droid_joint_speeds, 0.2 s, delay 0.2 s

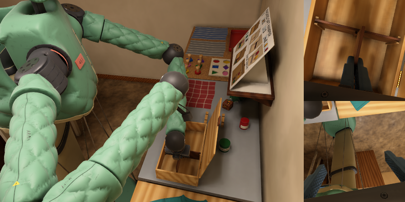R joints 108 80 -108 138 116 -95 -109, 419 -348 499, -41 11 -90, -22 -98 -1, 110. L joints 65 2 -107 95 -121 96 -9, 535 -189 107, 12 32 -94, 94 -33 0, 4. Torso joints 933. Base. Camera 451 -941 1129, -2 76 -65, 99 -6 -10

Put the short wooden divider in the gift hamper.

[0.00, 0.00, 0.00, 0.00, 0.00, 0.00, 0.00, 0.00, -0.09, -0.04, -0.09, -0.17, -0.09, -0.13, -0.04, 1.00, 0.001, 0.000, 0.000, 0.00]
